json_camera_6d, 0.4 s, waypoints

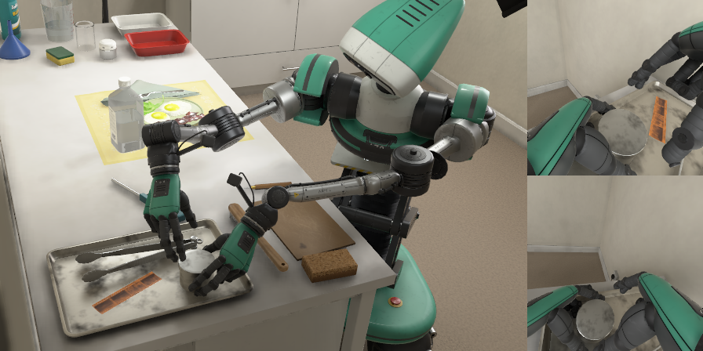R -160 130 1297, 28 84 46, -18 52 -84, 96, tips 15 -9 124, 24 102 125, 6 102 125, -10 40 66, -22 39 59. L -135 201 1336, -76 54 37, 2 -55 84, 96, tips 15 9 124, 24 -102 126, 6 -103 126, -10 -40 66, -22 -39 60. Camera 933, 7 -84 -54
{"right": {"position": [-0.160, 0.130, 1.297], "rotation": [0.941, -0.153, -0.301, -0.184, 0.517, -0.836], "gripper": 0.096, "thumb": [0.015, -0.009, 0.124], "index": [0.024, 0.102, 0.125], "middle": [0.006, 0.102, 0.125], "ring": [-0.010, 0.040, 0.066], "little": [-0.022, 0.039, 0.059]}, "left": {"position": [-0.135, 0.201, 1.336], "rotation": [-0.648, -0.643, -0.407, 0.018, -0.547, 0.837], "gripper": 0.096, "thumb": [0.015, 0.009, 0.124], "index": [0.024, -0.102, 0.126], "middle": [0.006, -0.103, 0.126], "ring": [-0.010, -0.040, 0.066], "little": [-0.022, -0.039, 0.060]}}

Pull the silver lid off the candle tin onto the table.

{"right": {"position": [-0.160, 0.130, 1.297], "rotation": [0.941, -0.153, -0.301, -0.183, 0.517, -0.836], "gripper": 0.096, "thumb": [0.016, -0.009, 0.124], "index": [0.024, 0.102, 0.125], "middle": [0.006, 0.102, 0.125], "ring": [-0.010, 0.040, 0.065], "little": [-0.021, 0.039, 0.059]}, "left": {"position": [-0.141, 0.206, 1.340], "rotation": [-0.647, -0.644, -0.408, 0.015, -0.545, 0.838], "gripper": 0.096, "thumb": [0.015, 0.009, 0.124], "index": [0.024, -0.102, 0.126], "middle": [0.006, -0.103, 0.126], "ring": [-0.010, -0.040, 0.066], "little": [-0.020, -0.039, 0.060]}}
